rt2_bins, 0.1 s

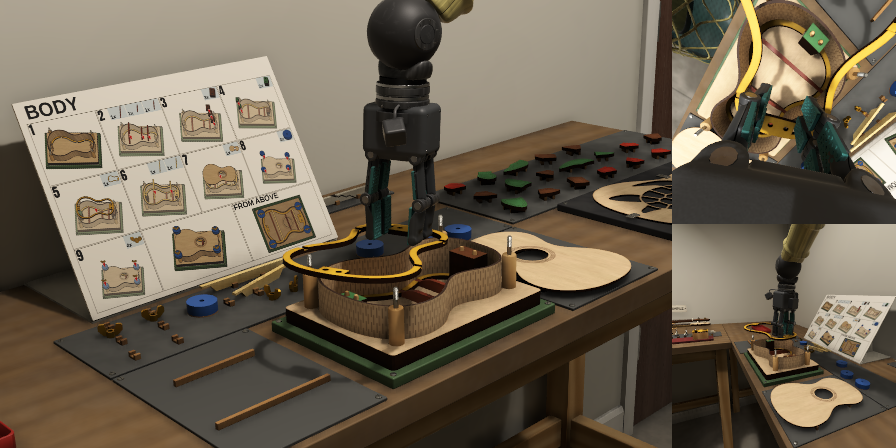R 591 -96 1008, -1 9 -100, 99 14 0, 41. Base. Camera -67 938 1437, 56 -76 -33, -82 -58 -4

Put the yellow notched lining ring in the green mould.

0 121 113 125 129 127 109 183 128 128 128
